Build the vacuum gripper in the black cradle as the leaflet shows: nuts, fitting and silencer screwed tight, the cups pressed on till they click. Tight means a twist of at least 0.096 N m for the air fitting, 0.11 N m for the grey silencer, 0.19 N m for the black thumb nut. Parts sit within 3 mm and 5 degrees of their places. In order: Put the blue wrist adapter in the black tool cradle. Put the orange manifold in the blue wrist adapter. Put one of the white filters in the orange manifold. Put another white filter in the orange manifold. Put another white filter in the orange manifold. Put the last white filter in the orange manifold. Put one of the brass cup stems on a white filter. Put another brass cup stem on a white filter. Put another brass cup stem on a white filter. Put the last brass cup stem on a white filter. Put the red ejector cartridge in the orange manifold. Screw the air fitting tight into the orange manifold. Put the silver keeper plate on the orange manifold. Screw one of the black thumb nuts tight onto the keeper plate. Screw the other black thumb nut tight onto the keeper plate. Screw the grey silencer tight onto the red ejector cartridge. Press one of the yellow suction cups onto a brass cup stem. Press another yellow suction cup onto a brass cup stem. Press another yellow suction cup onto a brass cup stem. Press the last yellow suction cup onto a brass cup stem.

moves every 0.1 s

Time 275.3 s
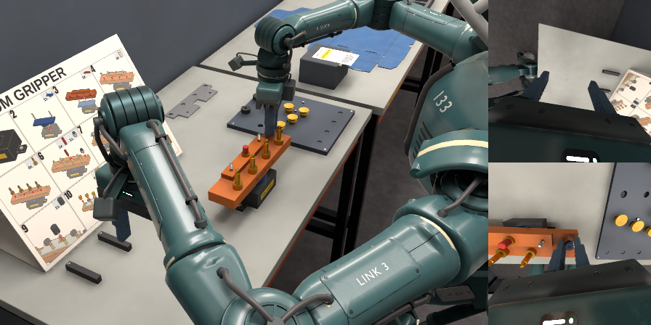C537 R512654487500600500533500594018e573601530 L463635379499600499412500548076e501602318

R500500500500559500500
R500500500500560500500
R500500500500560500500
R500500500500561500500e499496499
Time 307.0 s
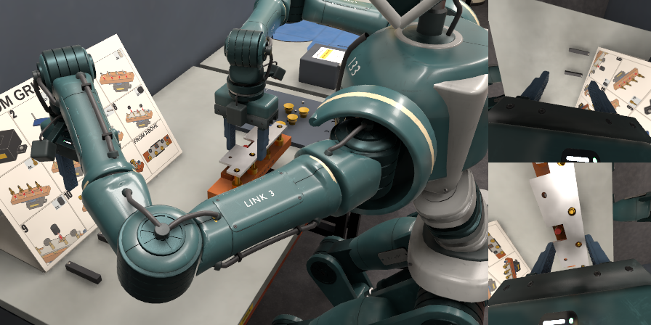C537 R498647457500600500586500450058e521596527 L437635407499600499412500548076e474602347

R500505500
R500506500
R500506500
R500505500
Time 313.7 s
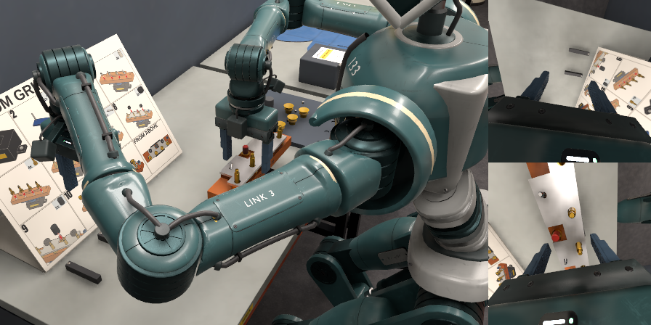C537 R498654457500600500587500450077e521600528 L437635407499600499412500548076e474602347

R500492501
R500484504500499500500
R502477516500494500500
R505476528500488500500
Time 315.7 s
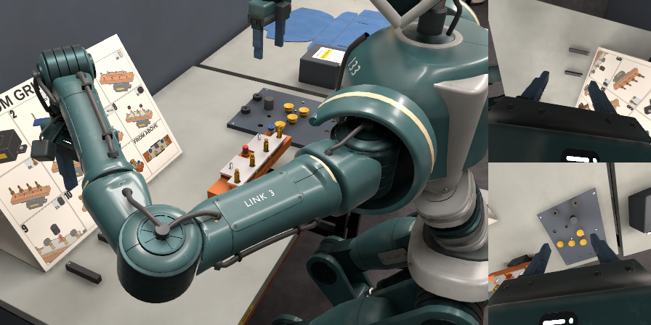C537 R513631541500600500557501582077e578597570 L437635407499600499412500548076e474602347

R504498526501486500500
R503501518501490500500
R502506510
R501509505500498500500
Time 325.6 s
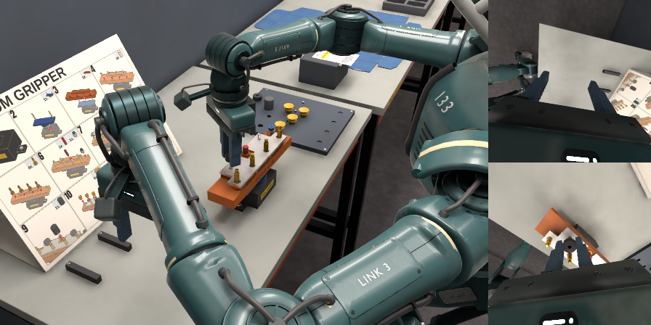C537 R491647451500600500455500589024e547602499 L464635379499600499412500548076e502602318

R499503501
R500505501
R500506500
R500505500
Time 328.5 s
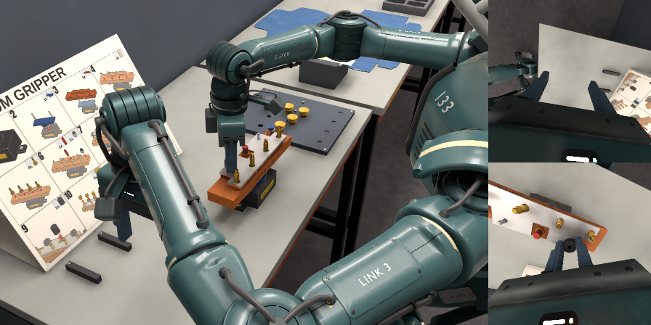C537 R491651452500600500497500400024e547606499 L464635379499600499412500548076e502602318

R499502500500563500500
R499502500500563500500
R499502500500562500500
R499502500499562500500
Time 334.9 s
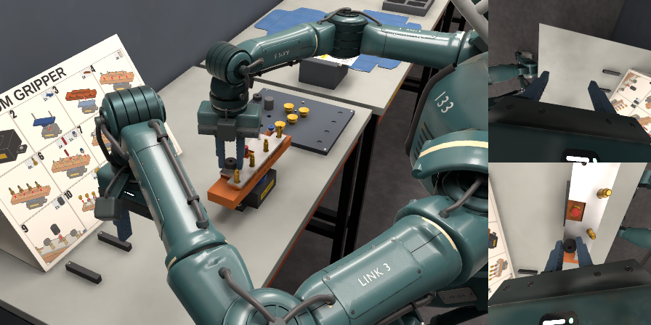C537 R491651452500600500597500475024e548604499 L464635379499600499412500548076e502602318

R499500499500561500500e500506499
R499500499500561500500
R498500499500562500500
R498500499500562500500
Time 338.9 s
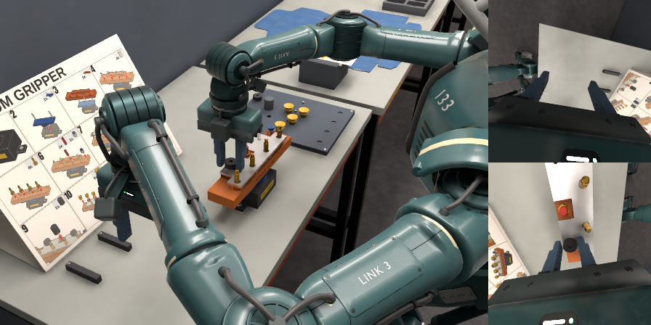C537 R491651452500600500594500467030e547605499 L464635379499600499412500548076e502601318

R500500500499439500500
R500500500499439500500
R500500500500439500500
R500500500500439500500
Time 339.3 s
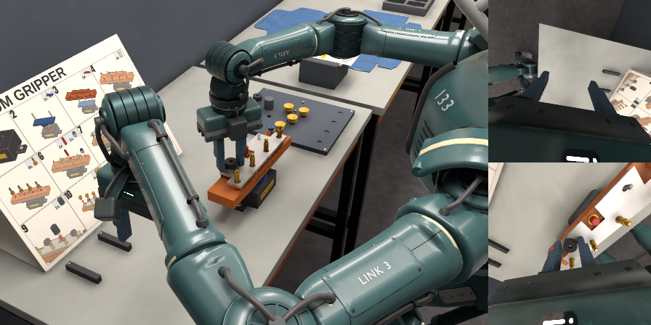C537 R491651452500600500585500552030e547604499 L464635379499600499412500548076e502601318

R500500500500438500500
R499500500500438500500
R500500500500439500500
R500500500499439500500
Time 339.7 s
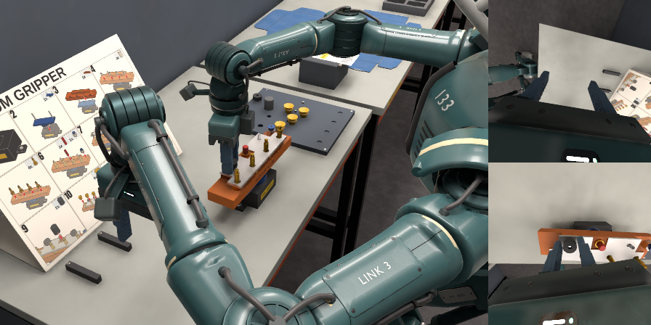C537 R490651452500600500514500599030e547603499 L464635379499600499412500548076e502601318

R500499500499440500489
R500500500500458500500
hold
hold
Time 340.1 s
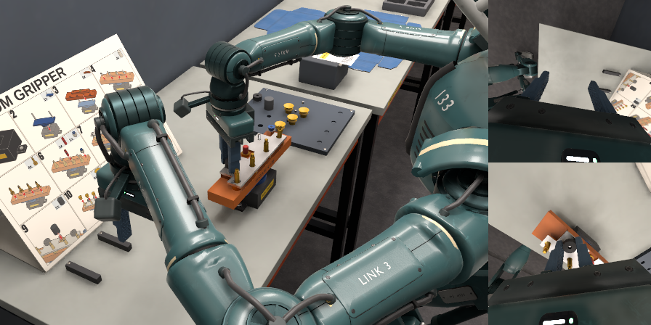C537 R490651452500600500456500590024e547603499 L464635379499600499412500548076e502601318

R500500501500501500500
R500500501500520500494
R500500501500544500500
R500500501501558500500
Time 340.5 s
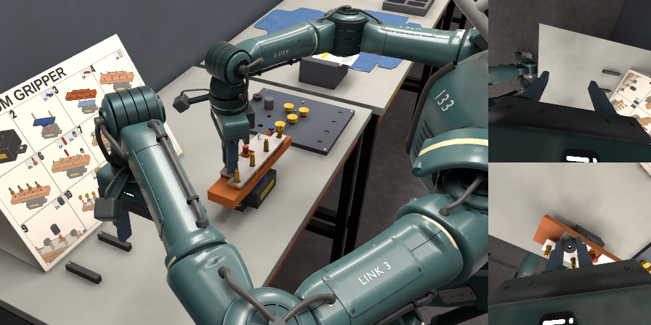C537 R490651452500600500484500599024e548603499 L464635379499600499412500548076e502601318

R500500500501561500500e500504499
R500500500500561499500
R500500500500561499500
R500500499501561500500
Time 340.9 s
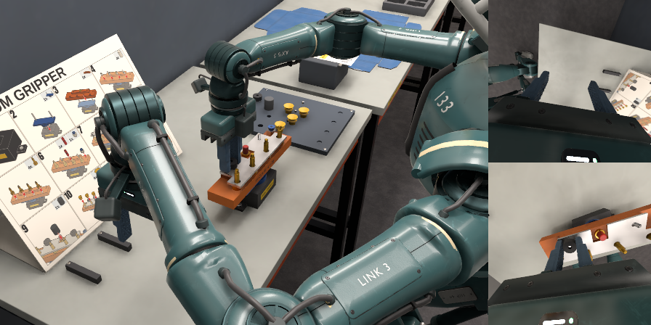C537 R490651452501600500566500575024e548604499 L464635379499600499412500548076e502602318

R500500499501561500500
R500500499500561500500
R500500499500561500500
R499500499500561500500
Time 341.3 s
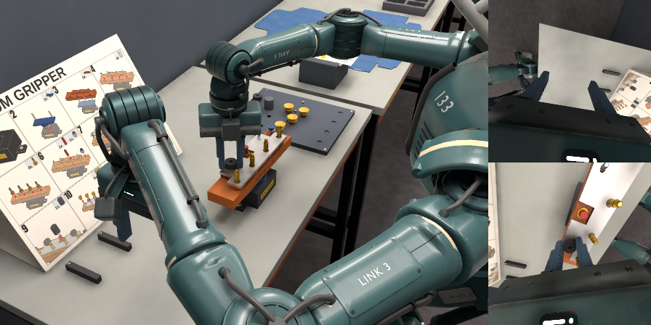C537 R491651452500600500600500497024e548604499 L464635379499600499412500548076e502602318

R499500499500562500500
R499500499500562500500
R499500499500561500500
R498500499500561500500
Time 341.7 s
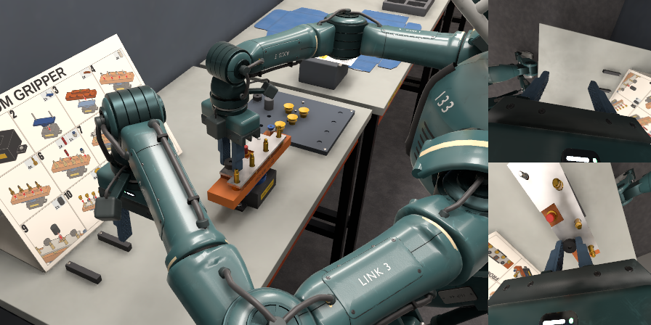C537 R491651452501600500561499421024e548605499 L464635379499600499412500548076e502602318

R498500499500562500500
R498500500501562500500
R498500500501561500500
R498500500501561501500e500506499
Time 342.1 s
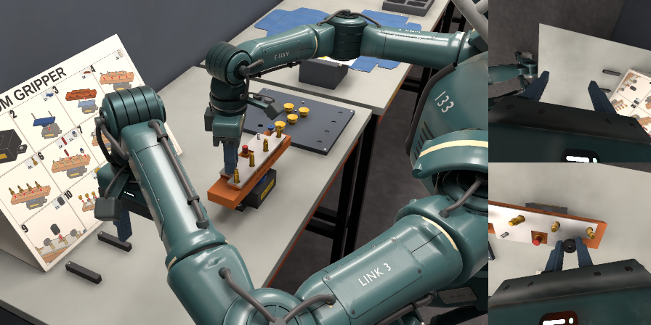C537 R491651452501600500477500403024e547605499 L464635379499600499412500548076e502602318

R498500501501562501500
R498500501500562500500
R498500501500562500500
R498500501501561500500
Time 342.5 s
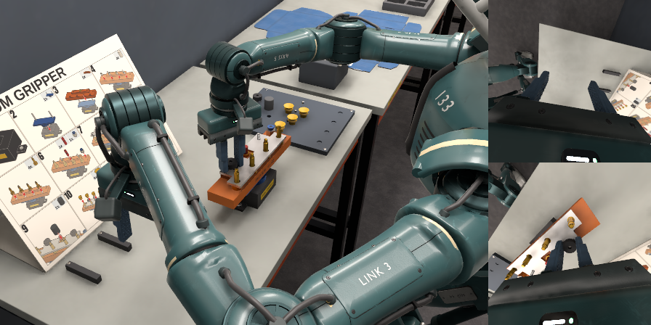C537 R491651451501600499410500456024e547607499 L464635379499600499412500548076e502602318

R498500501501561500500
R499500502501562500500
R499500502501560500500
R499500502501542500500
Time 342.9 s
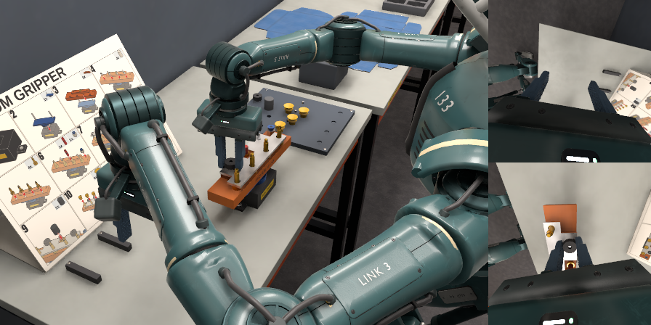C537 R491651451500600500409500541024e547608498 L464635379499600499412500548076e502602318

hold
R500500501500504500500
hold
hold
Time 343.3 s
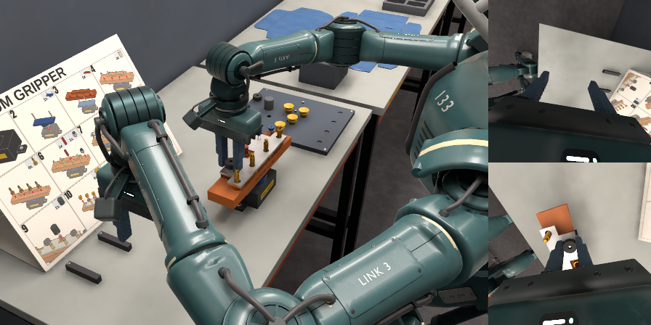C537 R491651451500600500417500555024e547608498 L464635379499600499412500548076e502602318

R500500501500500499514
R500500501500500499507
hold
hold
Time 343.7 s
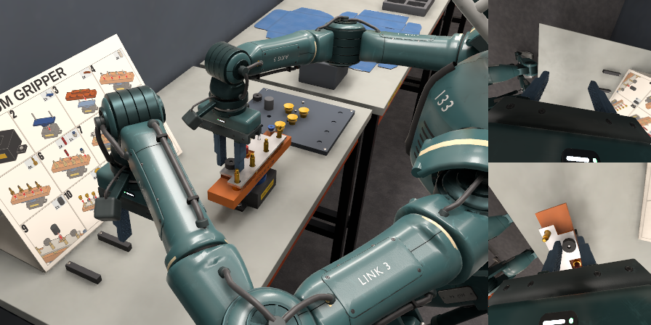C537 R491651452501600500417501555031e547608498 L464635379499600499412500548076e502602318

R500500500500498500500
R500500500500480500500
R500500500500456500500
R500500500499442500500
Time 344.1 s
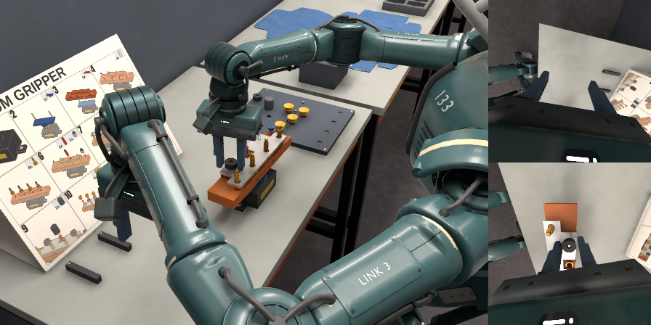C537 R491651452501600500402501518031e547608498 L464635379499600499412500548076e502602318

R500500500499439500500
R500500501500439501500
R500500500500439501500
R500500500499439500500
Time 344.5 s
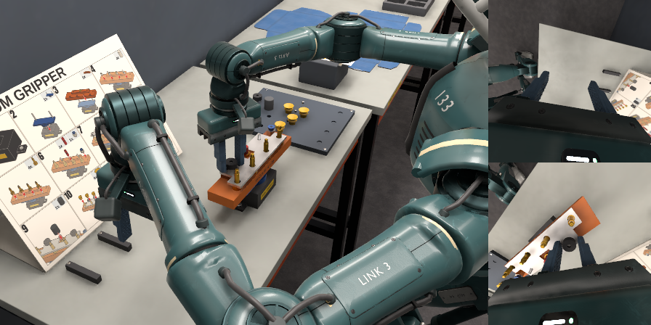C537 R491651452500600500424500435031e547606499 L464635379499600499412500548076e502602318

R500500500499439500500
R500500500500438500500
R500500500500438501500
R500500499500439500500
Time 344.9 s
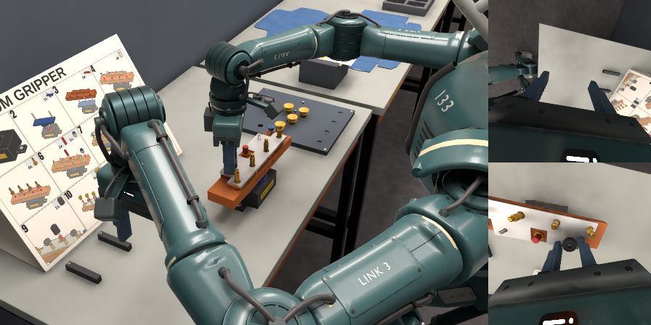C537 R491651452500600500502500400031e547605499 L464635379499600499412500548076e502602318

R500500500500439500500
R500500500500439500500
R500500500499439500500
R500500500499439500500
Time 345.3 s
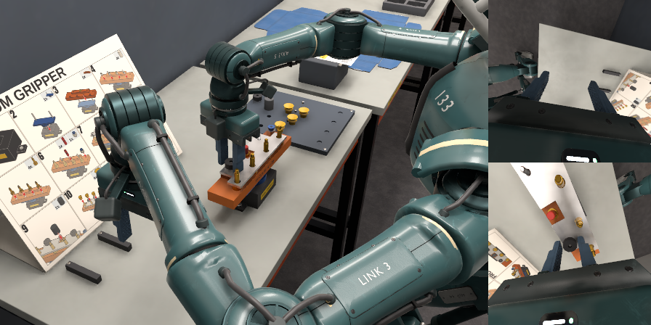C537 R491651452500600500579499438031e547604499 L464635379499600499412500548076e502602318

R500500500499438500500
R500500500500438500500
R499499500500439500500e500502499
R499499500499439500500
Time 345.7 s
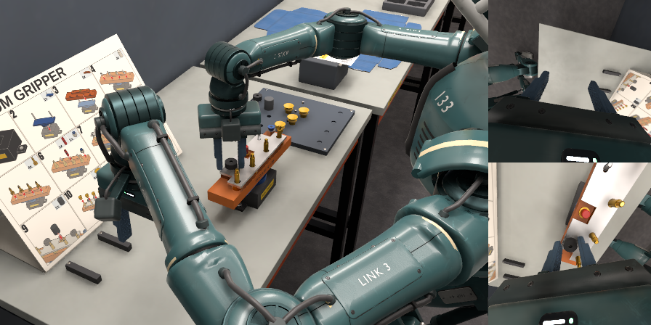C537 R490651452500600500598500522031e547604499 L464635379499600499412500548076e502602318

R500500500499439500500
R500500500500439501500
R500500500500438501500
R500500500500438500500
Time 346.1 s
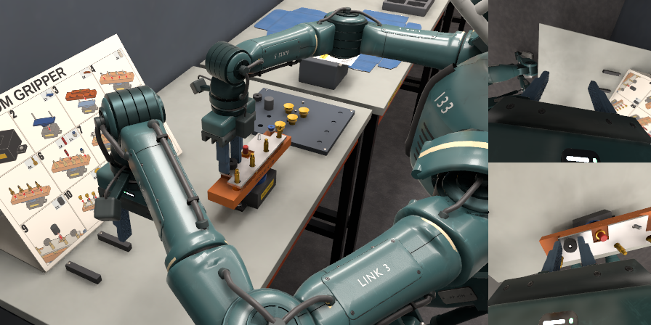C537 R490651452500600500544500590031e547604499 L464635379499600499412500548076e502602318

R500500500500439500500
R500500500500439500500
R500500500500440500489
R500500500500458500500
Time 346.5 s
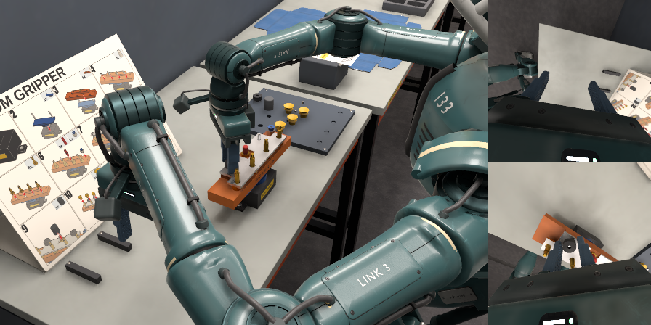C537 R490651452500600500462500592025e547603499 L464635379499600499412500548076e502602318

R500500500500482500500
hold
R500500501500502500500
R500500501500520500496
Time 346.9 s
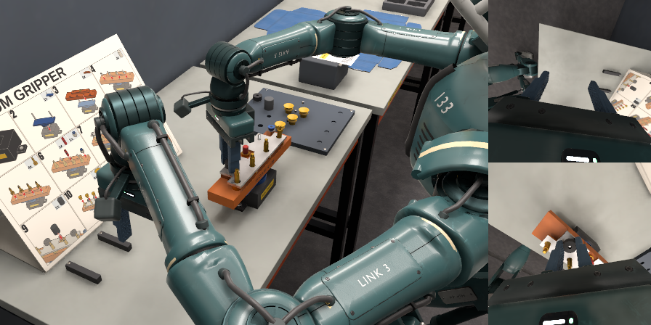C537 R490651451500600500458500591023e547603499 L464635379499600499412500548076e502602318

R500500501500544499500
R500500501500558499500
R500500500500561500500
R500500500501561500500
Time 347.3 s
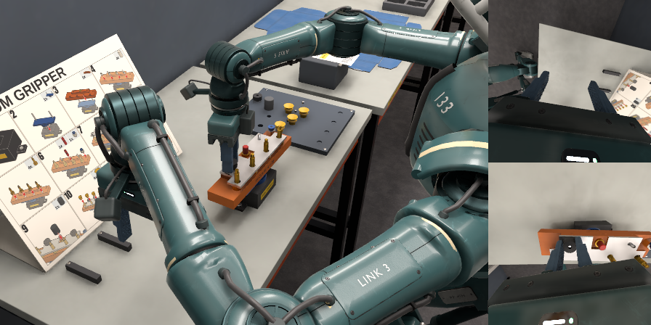C537 R490651452500600500537500593023e548603499 L464635379499600499412500548076e502602318

R500500500501561500500
R500500499500561500500
R500500499500561500500
R500500499500561500500e499504499
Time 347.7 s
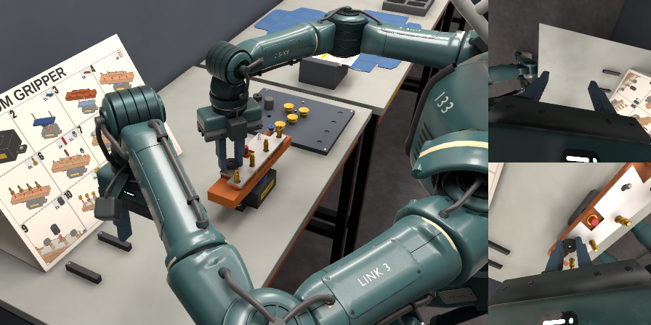C537 R491651452500600500595500530023e548603499 L464635379499600499412500548076e502602318

R500500499500562500500
R499500499500562500500
R499500499500561500500
R499500499500561500500
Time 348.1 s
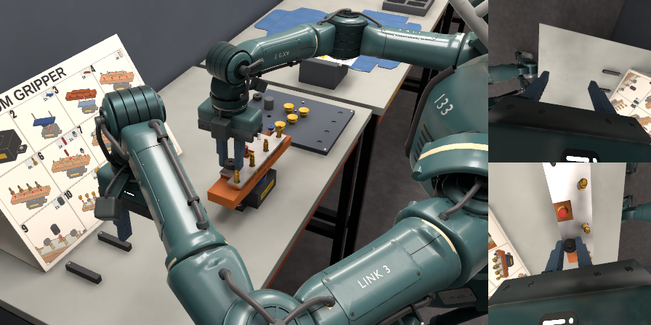C537 R491651452501600500584500445023e548604499 L464635379499600499412499548076e501603318

R498500499500561500500
R498500499500562500500
R498500499500562500500
R498500499500561501500
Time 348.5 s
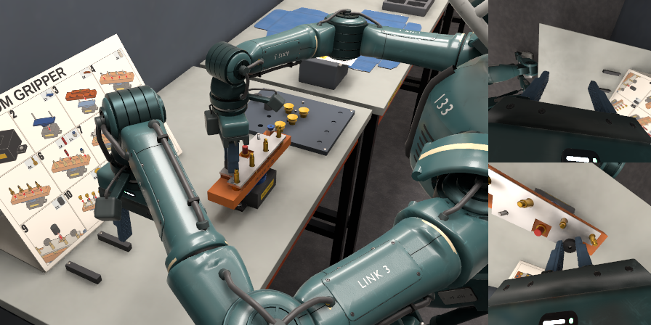C537 R491651452501600500510500401023e547605499 L464635379499600499412500548076e501603318

R498500500500561501500e499504499
R497500500500562501500
R497500500501562500500
R498500501501561500500
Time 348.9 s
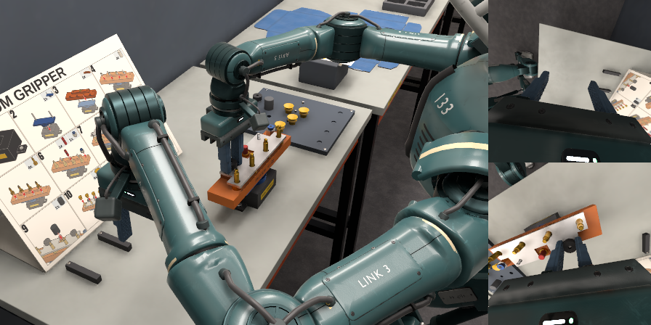C537 R491651451501600500430501429023e547606499 L464635379499600499412500548076e502602318

R498500501501561501500
R498500501501562501500
R498500502501562500500
R498500502500562500500
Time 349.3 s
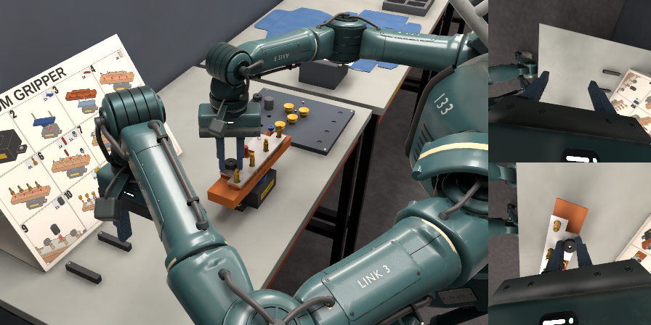C537 R491651451500600500400500509023e547607499 L464635379499600499412500548076e502602318

R499500502500560500500e500505500
R499500502500542500500
hold
R500500501501504500500
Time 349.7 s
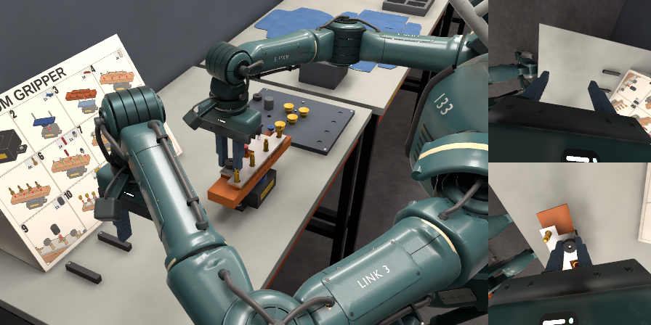C537 R491651451500600499416500554023e547608499 L464635379499600499412500548076e502602318

hold
hold
R500500502500499499514
R500500502500499499508
